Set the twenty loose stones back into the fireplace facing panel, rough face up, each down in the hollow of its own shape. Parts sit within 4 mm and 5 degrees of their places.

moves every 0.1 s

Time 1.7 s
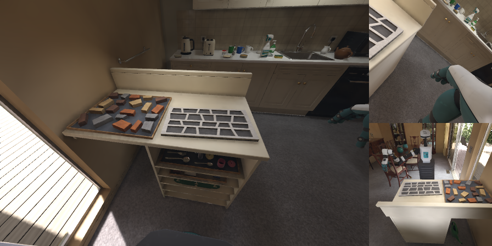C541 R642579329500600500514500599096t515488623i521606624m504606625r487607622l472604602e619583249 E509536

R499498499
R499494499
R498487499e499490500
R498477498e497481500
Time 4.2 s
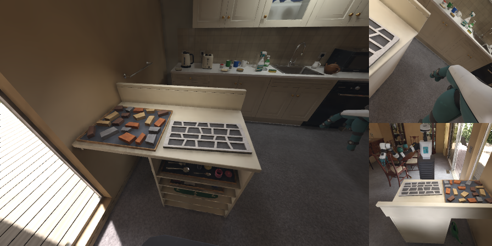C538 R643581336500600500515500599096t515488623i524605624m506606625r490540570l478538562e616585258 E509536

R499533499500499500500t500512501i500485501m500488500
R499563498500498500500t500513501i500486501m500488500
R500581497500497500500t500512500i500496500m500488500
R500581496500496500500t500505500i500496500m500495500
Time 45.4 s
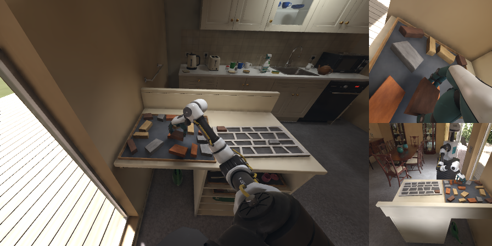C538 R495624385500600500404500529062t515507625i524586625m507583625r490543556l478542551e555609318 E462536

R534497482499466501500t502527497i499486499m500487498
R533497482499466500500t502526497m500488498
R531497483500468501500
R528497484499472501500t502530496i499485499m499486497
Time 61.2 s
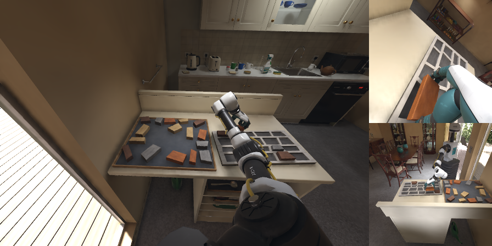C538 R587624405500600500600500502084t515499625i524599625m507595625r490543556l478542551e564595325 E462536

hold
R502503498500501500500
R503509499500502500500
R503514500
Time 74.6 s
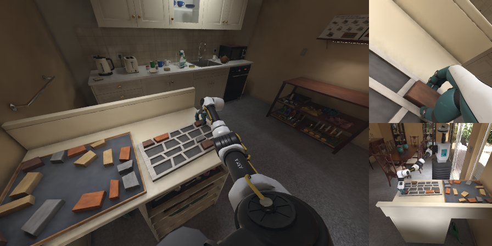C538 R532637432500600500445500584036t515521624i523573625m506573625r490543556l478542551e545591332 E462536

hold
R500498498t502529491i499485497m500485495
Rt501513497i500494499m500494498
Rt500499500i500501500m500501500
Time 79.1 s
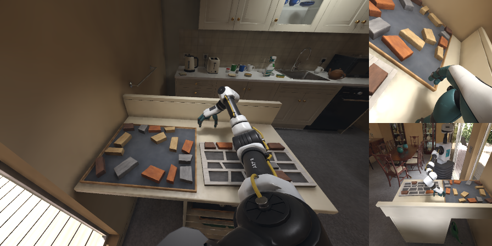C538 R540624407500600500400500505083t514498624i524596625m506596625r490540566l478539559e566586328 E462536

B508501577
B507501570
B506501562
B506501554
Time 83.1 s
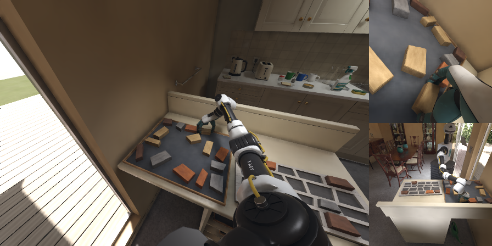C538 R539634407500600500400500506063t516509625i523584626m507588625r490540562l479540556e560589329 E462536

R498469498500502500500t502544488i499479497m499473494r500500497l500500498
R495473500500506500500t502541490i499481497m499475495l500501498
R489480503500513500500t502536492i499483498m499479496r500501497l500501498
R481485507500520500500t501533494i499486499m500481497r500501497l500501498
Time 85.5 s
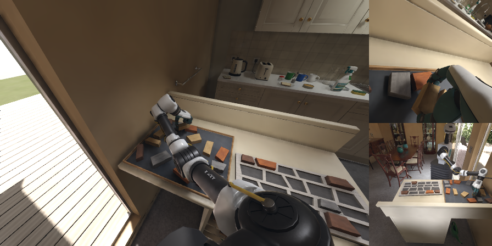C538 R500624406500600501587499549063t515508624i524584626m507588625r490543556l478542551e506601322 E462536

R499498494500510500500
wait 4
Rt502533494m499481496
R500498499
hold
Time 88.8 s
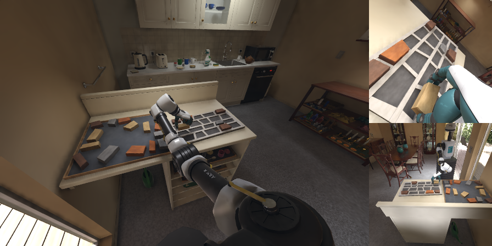C538 R500624406500600500590500544063t516508624i524584626m506588625r490543556l478542551e505599322 E462536

hold
hold
hold
hold
hold
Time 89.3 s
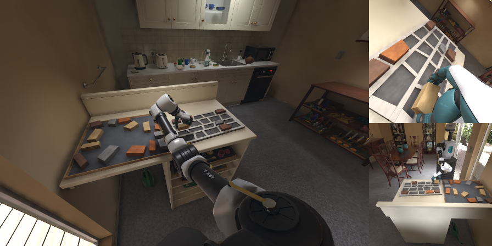C538 R500624406500600500590500544063t516508624i524584626m506588625r490543556l478542551e505599322 E462536

hold
R500504500500499500500
R501511502500498500500
R501516502500498500500
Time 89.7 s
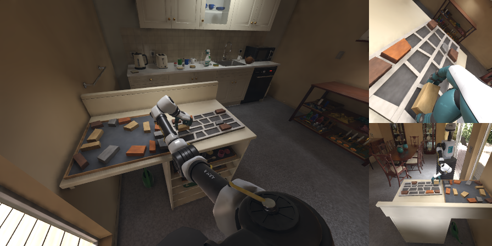C538 R500627407500600500589500546063t516508624i524584626m506588625r490543556l478542551e505600322 E462536

R501516501
R500514499
R500512498
R500509498
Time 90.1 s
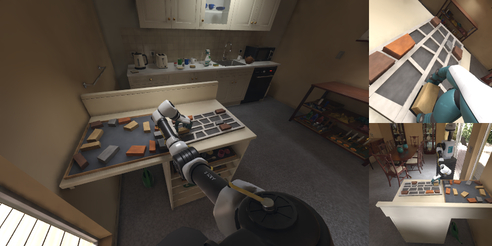C538 R501634407500600500589500546063t516508624i524584626m506588625r490543556l478542551e506601321 E462536

R500508498
R500506499
R500506499
hold
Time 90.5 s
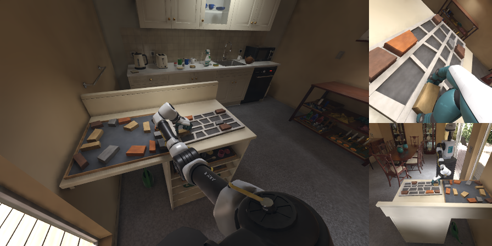C538 R501637407500600500589500546063t516507624i524584626m506588625r490543556l478542551e506602320 E462536

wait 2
R499499498t501517499i499493500m500490499
Rt500499500i500499500m500499500
Rt500498500i500502500m500502500
Rt500496500i500504500m500504500
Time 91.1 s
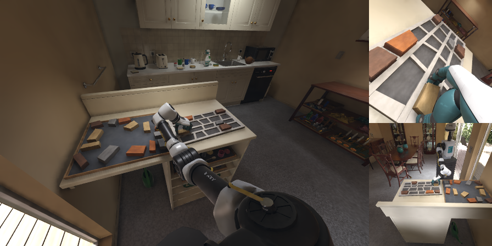C538 R501637407500600500589499546067t516505624i524584626m506589625r490543556l478542551e506602320 E462536

Rt500493500i500508500m500508500r500499502l500499501
Rt500495500i500508500m500508500r500496504l501497503
Rt499498500i500507499m500507500r500499505l500499504
Rt499502500i500501500m500505500r500499503l501498504
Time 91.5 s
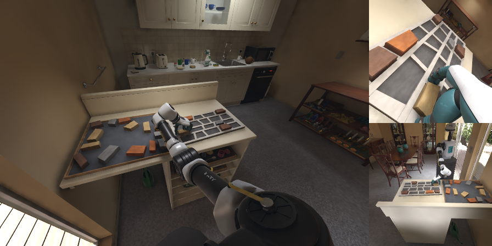C538 R500637407500600500589500546080t516499624i524593626m506595625r490541559l478540553e506602320 E462536

Rm500504500r500500506l501499506
Rl501499504
Rt500501500i500499500r500499505l500500503
Rm500501501
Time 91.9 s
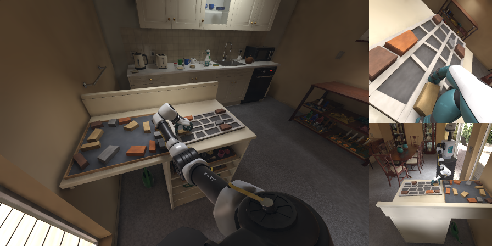C538 R500637407500600500589500546079t515501624i524592626m506598625r490540565l479539559e506602320 E462536

Rm500500501l500500501
hold
Rm500499500
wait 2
Rm500498500
R500497498
R500493499
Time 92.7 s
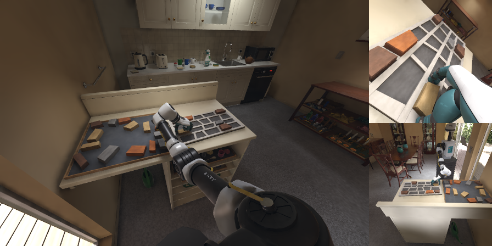C538 R501637407500600500589500546078t515502624i524592626m506596625r490540566l479539560e506602320 E462536

R500486499
R500477499m500497500
R499474497500498500500t500496500i500504500m500501500
R497474495500495500500m500501500
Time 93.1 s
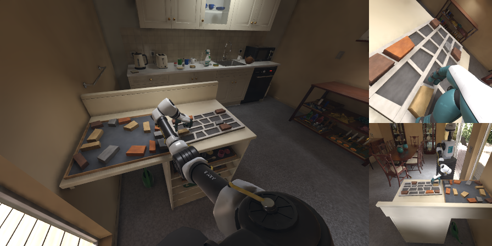C538 R500629407500600500588500547080t515500624i524594626m506595625r490540566l479539560e506601321 E462536

R493479491500489500500t500496500i500504500
R487484487500482500500
R482490483500475500500
R478494480500469500500
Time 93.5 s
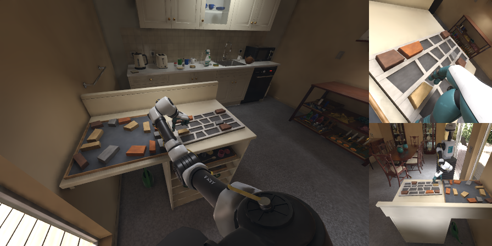C538 R495624402500600500572500569084t515497624i524597626m506596625r490540566l479539560e506606317 E462536

R476497477500466500500
R475498477500466500500
R475498477500466500500
R476499478500466500500
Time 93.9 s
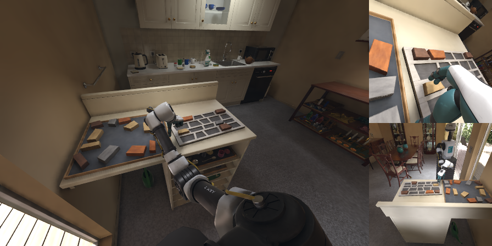C538 R485624394500600500533500594084t515497624i524597626m506596625r490540566l479539560e507615309 E462536

R476499477500465500500
R476498478500465501500
R477498479500467501500
R479498480500471500500
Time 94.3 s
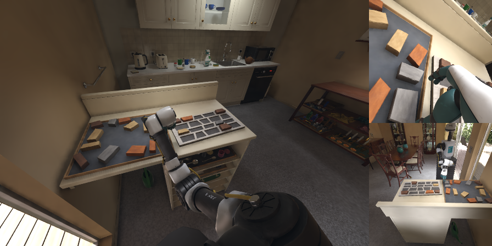C538 R476624385500600500487500599084t515497624i524597626m506596625r490540566l479539560e509620303 E462536

R483498484500477500500
R488498489500484500500
R494499494500491500500
hold
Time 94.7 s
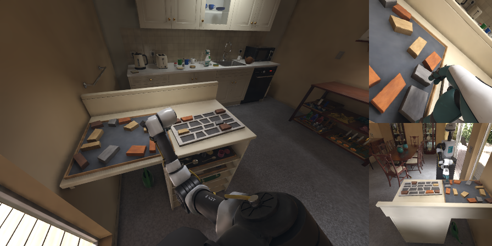C538 R472624382500600500468500595084t515497624i524597626m506596625r490540566l479539560e509622301 E462536

hold
hold
R501505498
R501512498499500501500
R501517498
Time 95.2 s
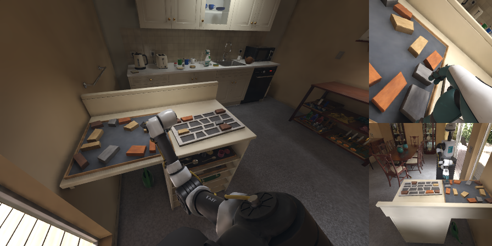C538 R472627382500600500467500595085t515497624i524597626m506596625r490540566l479539560e510623301 E462536

R502518499
R501518498
R500517498
R499514498
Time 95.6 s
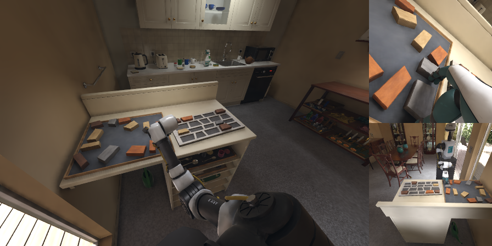C538 R473634382499600499467501595085t515497624i524597626m506596625r490540566l479539560e513625298 E462536

R500511499
R500506499
hold
hold
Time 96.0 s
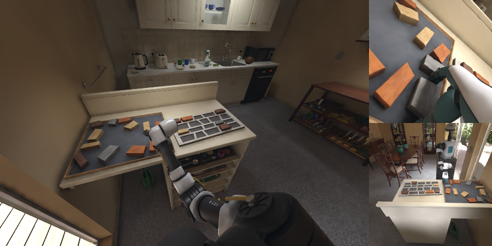C538 R472638382499600500467500595084t515497624i524597626m506595625r490540566l479539560e514626297 E462536

hold
Rt500512500i500489500m500488500
hold
Rt500511500i500490500m500488500
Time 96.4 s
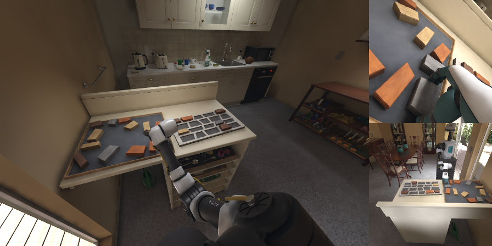C538 R472638382499600499467500595070t515503624i524587626m506589626r490540566l479539560e514626297 E462536

Rt500506500i499500500m500497499
Rt501525499i499493500m500489498r500500498l500501498
Rt502542493i498484499m499481496r500500497l501500497
R500495499t503547490i499480498m499476495
R500491499t503547489i499477497m499474494r500500497l501501497
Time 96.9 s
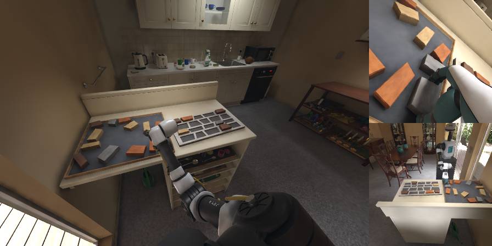C538 R472638382499600499467501595067t515506625i523587626m506589625r491540564l479539557e514626297 E462536

R500483499m500473494r500500497l500500498
R500474498l500500498
R500469499501501500500r500500497l500500498
R502473502500505500500
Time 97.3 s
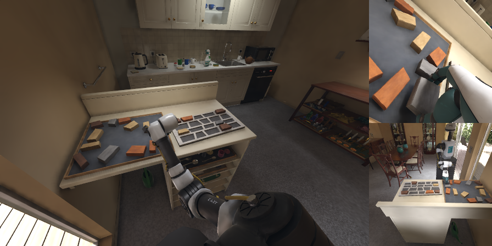C538 R473630382499600500468500595066t515506625i524586626m507588625r491540561l479539554e512624299 E462536

R505480506500512500500i498478498r500500497l500501498
R508486512500520499500t502544490i498479498m499475495r499501498l500501498
R511490516500527499500
R513494519500532499500t502542491i498480498m499476495r499501499
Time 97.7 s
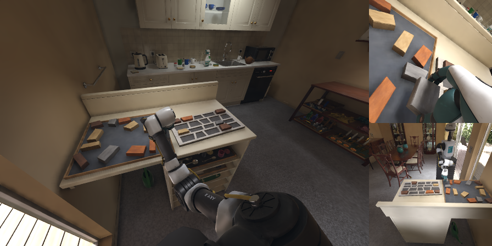C538 R476624386500600499492501600066t515506625i524586626m506589625r490540558l479541552e508620303 E462536

R515496521500535500500r500501499l500501499
R515497521500536500500
R516497522501536499500i499481498r500501499
R516498522501537499500
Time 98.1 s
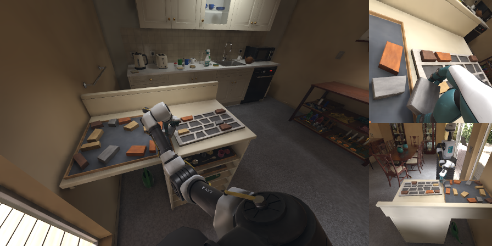C538 R482624395499600499540501592066t515506625i523586626m506589625r490541557l478542551e503613309 E462536

R515497520500535499500
R513497518500531500500t502541491r500502499
R510497513500524500500
R507497509501517500500
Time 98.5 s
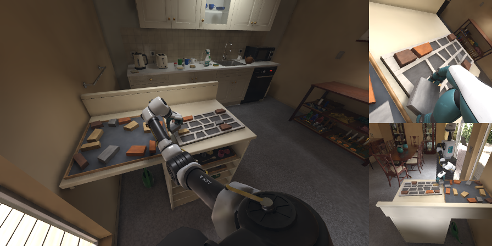C538 R487624403500600499574501567067t515506625i524586626m506588625r490543556l478542551e500602317 E462536

R504496504501510499500t502540492m500477495
Rt502538493i499483499m500478496
Rt501537494i499484499
Rt501535494m499479496
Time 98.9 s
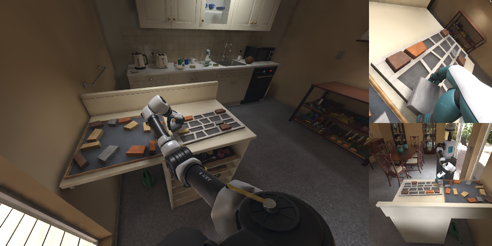C538 R488624405501600500580500560067t515506625i524586626m507589625r490543556l478542551e499599319 E462536

hold
Rt502534495i499485499m499480497
Rt502535495 B503494496
Rt502537494i499483499m499478496 B508485488
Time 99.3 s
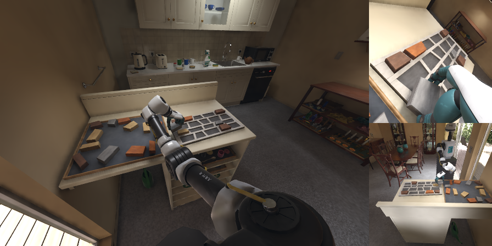C537 R488624405501600500580499560067t515506625i524586626m506589625r490543556l478542551e499600319 E462536

Rt502540493i499482499m499477496 B514473479
Rt502541492 B520462471
R503500503499500501500t503542491i498481498m500477495 B525453465
Rt503543491m500476495 B528446459
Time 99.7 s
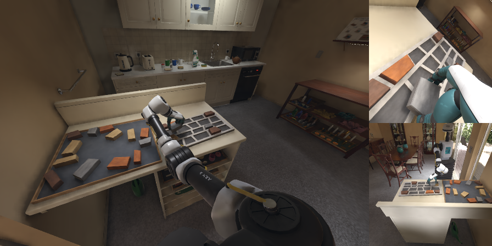C538 R489624405500600499580500560067t515506624i524586626m506588625r490543556l478542551e497599317 E462536

B529441456
B530438453
Rt503542491 B530440454
B530441455
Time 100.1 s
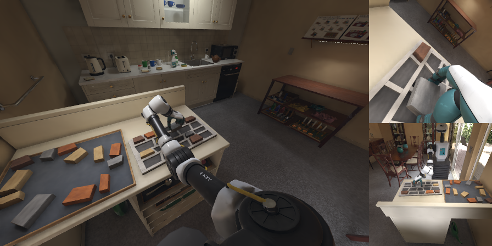C538 R488624404500600499580501560066t515506624i524586626m507588625r490543556l478542551e497599315 E462536

B527446459
Rt503541492i499482498m499477495 B524453464
B520462470
Rt502539493i499483499m499478496 B515471478
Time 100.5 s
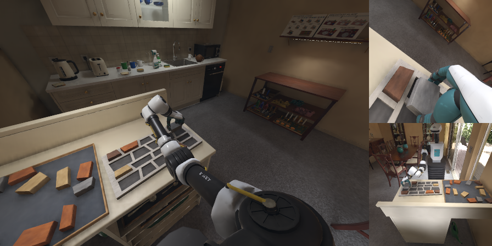C538 R488624403500600499580501560067t515506624i524586626m506588625r490543556l478542551e497600315 E462536

Rt502538494 B509482486
Rt502537494i499484499m499479496
Rt502538494
Rt502540492i499482498m500477495
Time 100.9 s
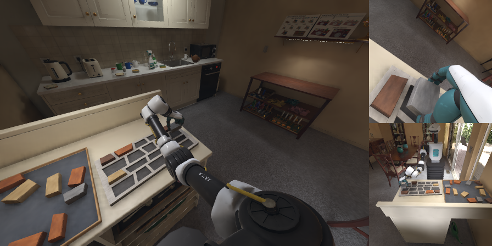C538 R487624404500600499580500560067t515506625i524586626m506588625r490543556l478542551e499600318 E462536

Rt503541492
hold
hold
hold
